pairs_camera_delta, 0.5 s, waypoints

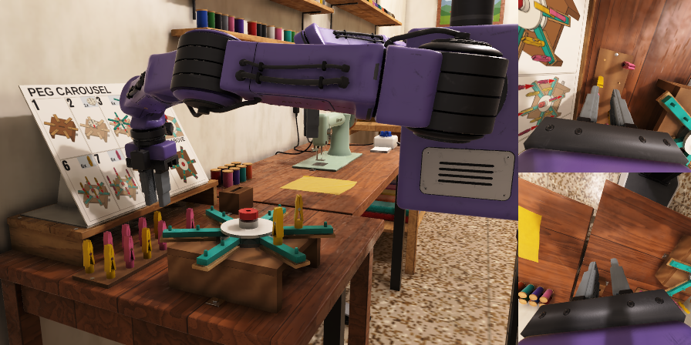R 127 -99 1095, 1 98 21, 7 21 -98, 24. L -213 55 938, 6 95 30, 91 7 -40, 24. Base. Camera 346, -1 -98 -21

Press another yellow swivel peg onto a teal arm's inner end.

R: position x=+0 y=+0 z=+0 | L: position x=-4 y=+10 z=+15 rotation rx=+0.4 ry=+2.9 rz=+0.9 | base forward=+0 left=+0 turn_left=+0.0
